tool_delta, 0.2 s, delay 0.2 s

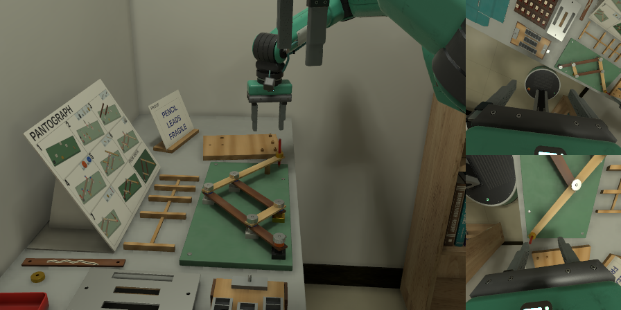R 92 430 1187, -1 100 4, -100 0 -9, 60. L 90 124 660, 0 100 0, -22 0 98, 110. Base. Camera 1361, 0 40 92, 100 0 0

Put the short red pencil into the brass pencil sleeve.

R510527491501503500500 L500500500 B500500500
